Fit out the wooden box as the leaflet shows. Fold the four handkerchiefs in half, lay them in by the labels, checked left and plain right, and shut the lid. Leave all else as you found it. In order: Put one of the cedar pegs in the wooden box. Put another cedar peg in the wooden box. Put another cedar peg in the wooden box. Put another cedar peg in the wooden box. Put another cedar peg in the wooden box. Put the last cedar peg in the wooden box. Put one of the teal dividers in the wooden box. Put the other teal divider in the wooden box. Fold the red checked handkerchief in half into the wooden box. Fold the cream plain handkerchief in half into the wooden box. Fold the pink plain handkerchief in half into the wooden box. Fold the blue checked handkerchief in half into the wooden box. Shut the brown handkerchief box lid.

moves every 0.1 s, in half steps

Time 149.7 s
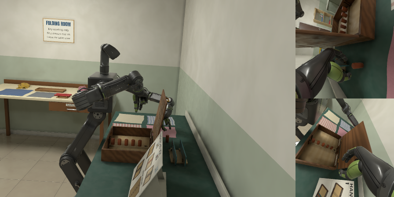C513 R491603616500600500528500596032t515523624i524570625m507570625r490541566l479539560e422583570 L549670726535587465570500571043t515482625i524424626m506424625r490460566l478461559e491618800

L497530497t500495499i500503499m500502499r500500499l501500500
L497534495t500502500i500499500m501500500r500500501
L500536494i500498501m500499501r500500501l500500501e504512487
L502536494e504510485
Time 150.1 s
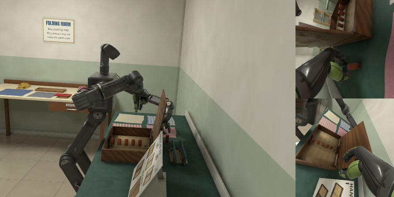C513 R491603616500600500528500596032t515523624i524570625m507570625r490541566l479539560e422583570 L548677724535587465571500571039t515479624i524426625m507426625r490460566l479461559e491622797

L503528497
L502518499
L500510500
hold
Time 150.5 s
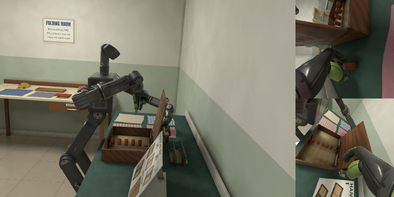C513 R491603616500600500528500596032t515523624i524570625m507570625r490541566l479539560e422583570 L549682724535587465571500571040t515481624i524426626m506426626r490460566l479461560e491623795

hold
hold
L498500501t500495500i500507500m500506500
hold
L498500501t500495500i500507500m500506500
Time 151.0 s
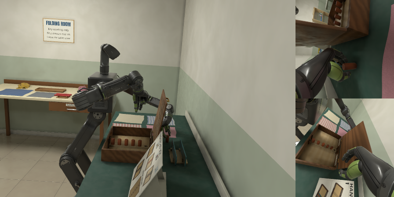C513 R491603616500600500528500596032t515523624i524570625m507570625r490541566l479539560e422583570 L549682723535587465571500571031t515477624i524432626m506431626r490460566l479461560e491624795

Lt500496500i500507500m500506500
Lt500496500i500507500m500506500
Lt500496500i500507499m500506499
Lt500499500i500507499m500506499
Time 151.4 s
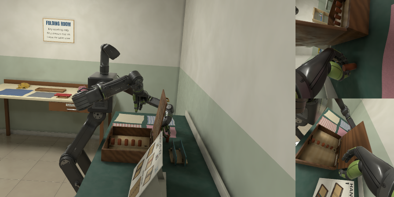C513 R491603616500600500528500596032t515523624i524570625m507570625r490541566l479539560e422583570 L549683723535587465571500571022t515474625i524439626m506437626r490460566l479461560e491624795

Lt500495499i499504499m500502499
Lt501485496i499506498m500505498r500500497l500500498
Lt502476492i498509496m500508496
L498496501t502476492i498510496m500510495r500500497l501500497
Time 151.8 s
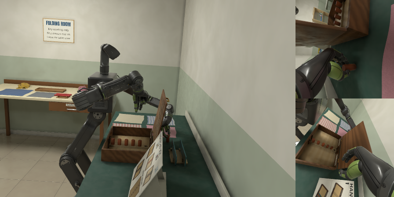C513 R491603616500600500528500596032t515523624i524570625m507570625r490541566l479539560e422583570 L549683723535587465571500571018t516471624i524440625m506437625r490460564l479461558e491624795

L498476506i498511496m499512495r500500497l501499497
L498454514r500500497
L498440529500496500500r500500497l500500498
L497440545500494500500r500500497l500500498
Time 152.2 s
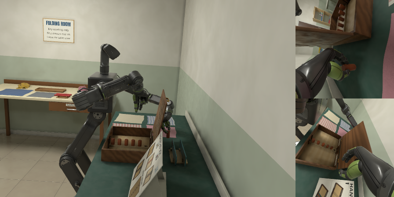C513 R491603616500600500528500596032t515523624i524570625m507570625r490541566l479539560e422583570 L549673728536587466569500572017t515471624i524441625m505437625r490460560l479460555e491620799

L497448562500490500500
L498458572499486502500r500499497l500499498e475472551
L498466580501484502500
L496470584501482502500
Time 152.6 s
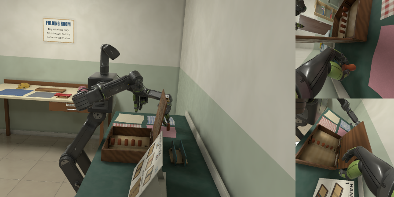C513 R491603616500600500528500596032t515523624i524570625m507570625r490541566l479539560e422583570 L549665744539587470561500579016t516471624i524443624m505437626r491459557l479459553e485615810

L495472584501482502500i498507498m501513494r499499499l500499498
L489474580501482504500
L478474571503480505500
L461474557504478507500r500499499
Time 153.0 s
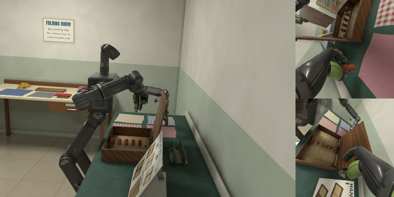C513 R491603616500600500528500596032t515523624i524570625m507570625r490541566l479539560e422583570 L546659760540589478549500587016t516471624i524443625m507437626r490458556l478458551e476611820

L442476544505476510500e442468548
L428478531506474514500e437464546
L421480523506474516500
L417482513506474516500
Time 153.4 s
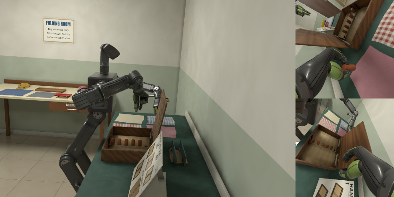C513 R491603616500600500528500596032t515523624i524570625m507570625r490541566l479539560e422583570 L530655767533594489531501595016t516471624i524443625m507437626r490458556l478458551e462604829

L418484501504476514500
L423488486502480513500
L428492467502482513500
L435496452503484511500
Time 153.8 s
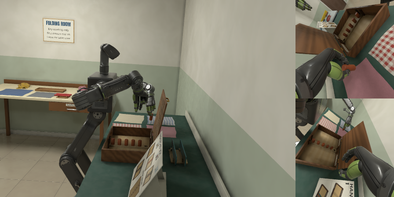C513 R491603616500600500528500596032t515523624i524570625m507570625r490541566l479539560e422583570 L514653762526596496516500599016t516471624i524443625m507437626r490458556l478458551e452599834

L438500442501486511500
L437502436501486511500
L443502431502488509500
L452500430501490504500
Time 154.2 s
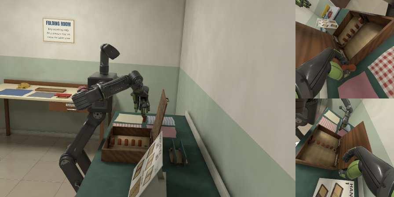C513 R491603616500600500528500596032t515523624i524570625m507570625r490541566l479539560e422583570 L501654748520598499507500600016t516471624i524443625m507437626r490458556l478458551e453600834

L463500425499492502500e545520482
L473502419499492498500e560524472
L485502415499494496500e572538458
L492502412500496494500
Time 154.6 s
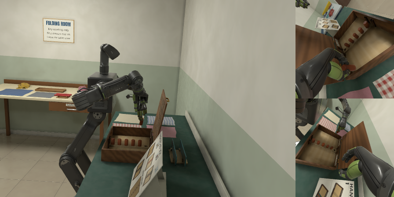C513 R491603616500600500528500596032t515523624i524570625m507570625r490541566l479539560e422583570 L496654730522598500502500600016t516471624i524443625m507437626r490458556l478458551e465606828

L496502412500498492500
L498502412499498489500
L500502413499498489500
L500504413499498487500i499506498m499514494r500499500
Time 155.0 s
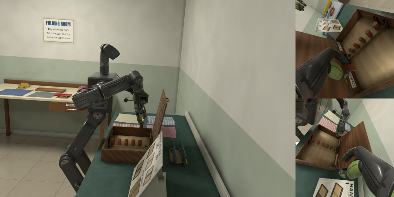C513 R491603616500600500528500596032t515523624i524570625m507570625r490541566l479539560e422583570 L497655711529596500501500600016t516471624i524443625m507437626r490458556l478458551e482617812

L503506411499498483500
L507508412499498481500
L512512416500500479500
L513514420498500477500
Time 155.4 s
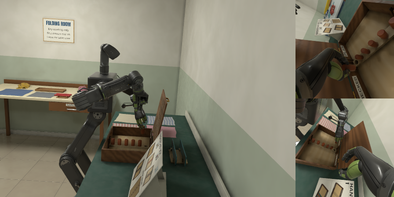C513 R491603615500600500528500596032t515523624i524570625m507570625r490541566l479539560e422583570 L500658691542591500500500600016t516471624i524443625m506437626r490457556l478458551e492626791

L510510436498500479500
L506506456500500485500
L502502480
L499500496499500498500
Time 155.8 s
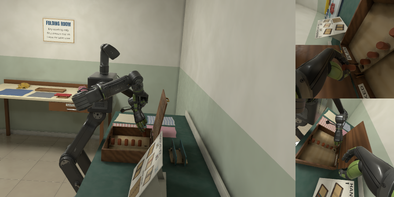C513 R491603616500600500528500596032t515523624i524570625m507570625r490541566l479539560e422583570 L501659683549587501500500600016t516471624i524443625m506437626r490457556l478458551e494630779

hold
hold
L504504501501500504500
L511512497502500509500e506492500
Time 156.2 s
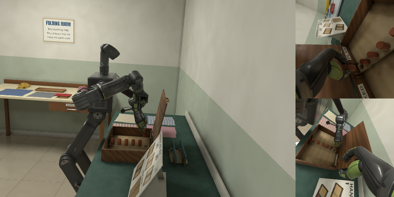C513 R491603616500600500528500596032t515523624i524570625m507570625r490541566l479539560e422583570 L502660683548588501500499600016t516471624i524443625m506437626r490457556l478458551e494630780

L519518493500500515500
L521524492499500516500
L521526493500500515500m499515493
L516530496501500513500
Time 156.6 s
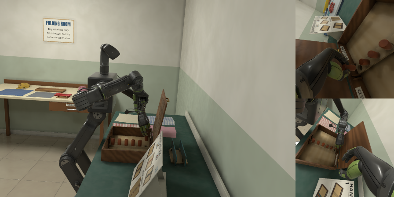C513 R491603616500600500528500596032t515523624i524570625m507570625r490541566l479539560e422583570 L506666681538593501500499600016t516471624i524443625m506437626r490457556l478458551e495629779

L509532498
L504532501
L501526502
L501518502500500500500
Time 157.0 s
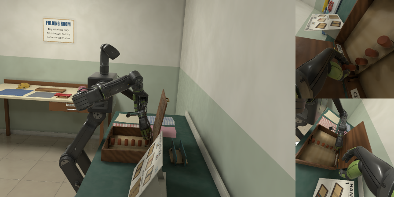C513 R491603616500600500528500596032t515523624i524570625m507570625r490541566l479539560e422583570 L508673681536593501500499600016t516471624i524443625m506437626r490457556l478458551e493632779

L499508502
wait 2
L498498501
L497502503
L494506505
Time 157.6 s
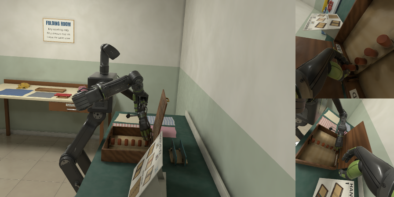C513 R491603616500600500528500596032t515523624i524570625m507570625r490541566l479539560e422583570 L508674681536593501500499600016t516471624i524443625m506437626r490457556l478458551e493632780

L496508505
L497506503
L497506503
L498508501
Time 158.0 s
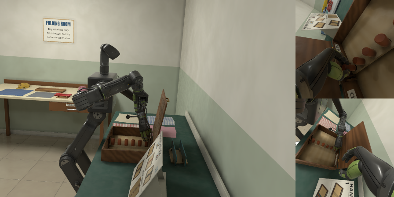C513 R491603616500600500528500596032t515523624i524570625m507570625r490541566l479539560e422583570 L507676681536593501500499600016t516471624i524443625m506437626r490457556l478458551e492633780

L498508501
L498508501
L499506502t500479493i498505498
L499506502
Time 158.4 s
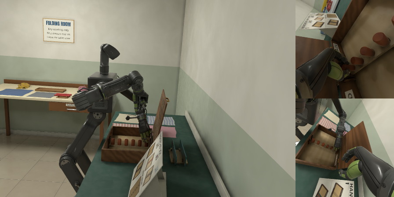C513 R491603616500600500528500596032t515523624i524570625m507570625r490541566l479539560e422583570 L507678681536593501500499600016t516471624i524443625m506437626r490457556l478458551e491634780

L498508501
L498508501
L499508502
L499508502
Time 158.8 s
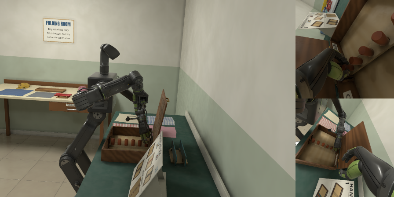C513 R491603616500600500528500596032t515523624i524570625m507570625r490541566l479539560e422583570 L507680681536593501500499600016t515471624i523443625m506437626r490457556l478458551e490635780

L498508501
L499510504
L499498502
hold
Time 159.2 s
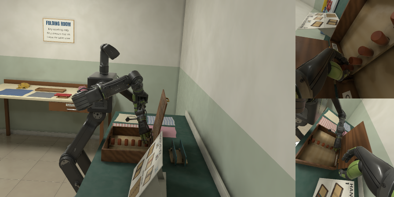C513 R491603616500600500528500596032t515523624i524570625m507570625r490541566l479539560e422583570 L507680681536593501500499600016t515471624i523443625m505437625r490457556l478458551e490635780

hold
hold
hold
hold
L499498504t500486496i500503499m500510495
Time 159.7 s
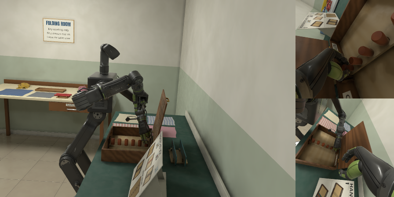C513 R491603616500600500528500596032t515523624i524570625m507570625r490541566l479539560e422583570 L507680681536593501500499600016t515471624i523443625m505437625r490457556l478458551e490635780

Lt500497499i500501500m500503499
Lt500502500i500498500m500499500
Lt500504500i499496500m500497500
Lt500505500i500491500m500494500r500501501l500500501
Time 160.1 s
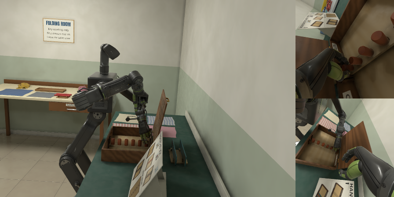C513 R491603616500600500528500596032t515523624i524570625m507570625r490541566l479539560e422583570 L507680681536593501500499600021t515473624i523441625m505435626r490457556l478458551e490635780

Lt500505500i500489500r500502503l500501504
Lt500501501i500493501m501497500r500501503l500501503
Lr500502506l501502505
Lr500500504l500500503
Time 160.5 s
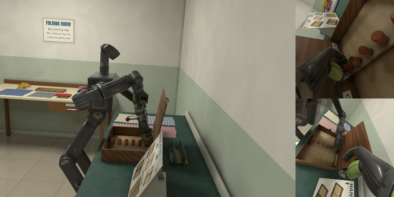C513 R491603616500600500528500596032t515523624i524570625m507570625r490541566l479539560e422583570 L507680681536593501500499600031t515476625i523431626m506430626r490459560l478460555e490635780

Lt500499500r500501503l500500503
Lr500500502l500500502
Lr500500502
Lr500500502
L498492501r500500502l501500501
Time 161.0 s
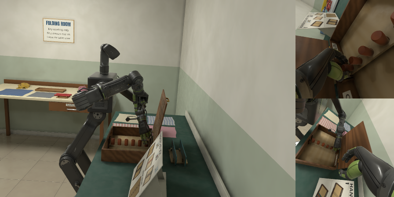C513 R491603616500600500528500596032t515523624i524570625m507570625r490541566l479539560e422583570 L507680681536593501500499600030t515475625i523431626m506430626r490459564l478460558e490635780

L493470502
L486444504
L481428515499498504500l500501501
L476424533498494506500
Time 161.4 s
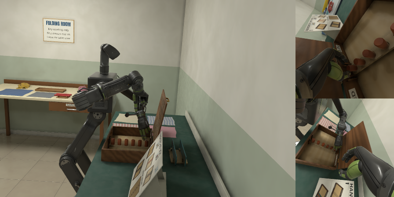C513 R491603616500600500528500596032t515523624i524570625m507570625r490541566l479539560e422583570 L505670682535594501499499600030t515475625i523431626m506430626r490459566l479460559e492632781

L475428551500490508500
L473436565499486512500
L472446575498484514500
L474452582498482514500
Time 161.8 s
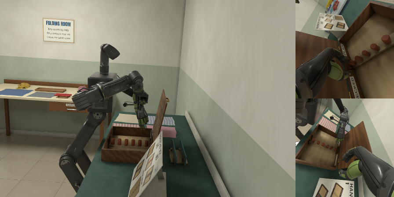C513 R491603616500600500528500596032t515523624i524570625m507570625r490541566l479539560e422583570 L499656695527596502490500599030t515475625i523431626m506430626r490459566l479461560e491626791

L481458588498482514500
L490464591498480514500
L498472593496478513500
L505478597497478512500
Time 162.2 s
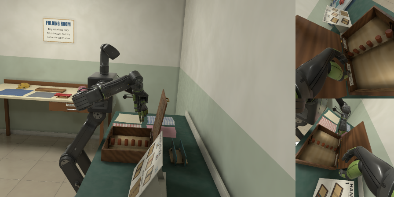C513 R491603616500600500528500596032t515523624i524570625m507570625r490541566l479539560e422583570 L497649714517598503475501597030t515475625i523431626m506430626r490459566l479461560e482620810

L509480600497478512500
L508480600497478512500e413440585
L509482598495478509500e406434573
L509482598495478509500
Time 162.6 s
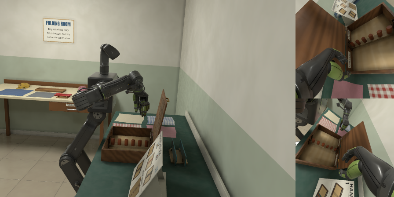C513 R491603616500600500528500596032t515523624i524570625m507570625r490541566l479539560e422583570 L498645735509600502459502591030t515475625i523431626m506430626r490459566l479461560e463607828

L509482598497478510500
L509480600497476510500
L508482600497476510500
L509482598498474508500
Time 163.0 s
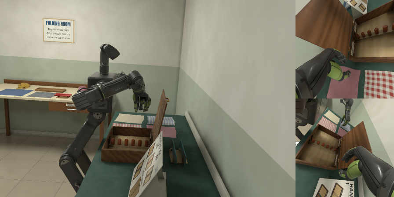C513 R491603616500600500528500596032t515523624i524570625m507570625r490541566l479539560e422583570 L500641757502600501444500583030t515475625i523431626m506430626r490459566l479461560e441593837

L509480598499472504500
L507482598499470502500
L505482597500470500500
L505482597500470500500
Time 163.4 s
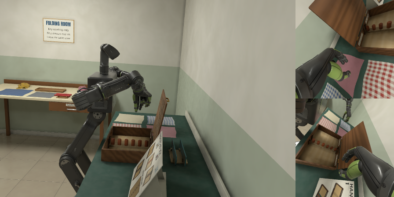C513 R491603616500600500528500596032t515523624i524570625m507570625r490541566l479539560e422583570 L502637778500600500427500569030t515475625i523431626m506430626r490459566l479461560e423581837

L505482599500470500500
L507482592500472500500e453476489
L505486570502478501500e471488492
L503492547502486501500
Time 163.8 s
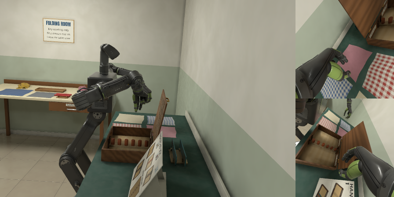C513 R490603616500600500528500596032t515523624i524570625m507570625r490541566l479539560e422583570 L503633797500600499415500553030t515475625i523431626m506430626r490459566l479461560e413575835

L502496523
L500498506500498500500
L501498498
hold
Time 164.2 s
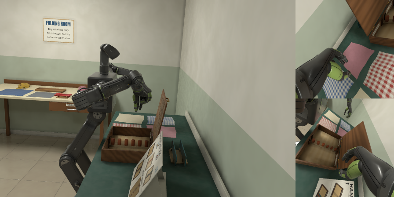C513 R491603616500600500528500596032t515523624i524570625m507570625r490541566l479539560e422583570 L503633800500600500413500550030t515475625i523431626m506430626r490459566l479461560e412574835

B500499501
B498492509
B495481521
B492469535
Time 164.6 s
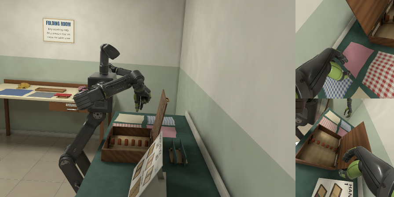C513 R493603616500600499525501597032t515523624i524570625m507570625r490541566l479539560e425583567 L500634800500600499412500548030t515475625i523431626m506430626r490459566l479461560e408574831

B491459546
L496494488 B489451555
B488445561
B488442565
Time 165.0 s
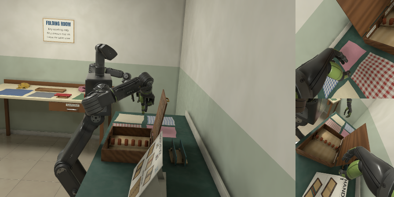C513 R502603606500600500510500600032t515523624i524570625m507570625r490541566l479539560e442583549 L480633789500600500406500534030t515475625i523431626m506430626r490459566l479461560e384574807

B488441567
B488443565
B489447559
B491454551
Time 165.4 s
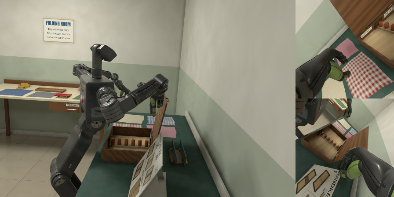C513 R515603598501600500490500600032t515523624i524570625m507570625r490541566l479539560e468583531 L458633773500600500401500515030t515475625i523431626m506430626r490459566l479461560e361574773

B492463542
B494474530
B496486517
hold
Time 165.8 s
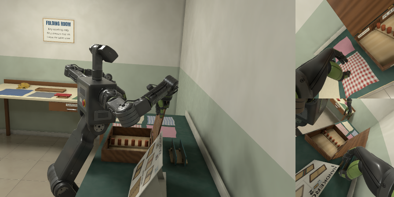C513 R523603595500600501481500598032t515523624i524570625m507570625r490541566l479539560e483583524 L450633764500600500400500505030t515475625i523431626m506430626r490459566l479461560e352574754

hold
hold
hold
hold
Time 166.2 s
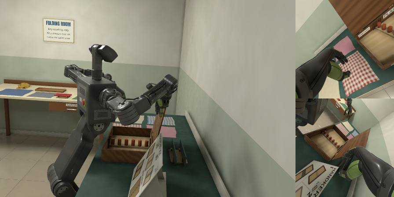C513 R522603597501600500481500598032t515523624i524570625m507570625r490541566l479539560e482583524 L449633766500600500400500505030t515475625i523431626m506430626r490459566l479461560e352574755

hold
hold
hold
hold
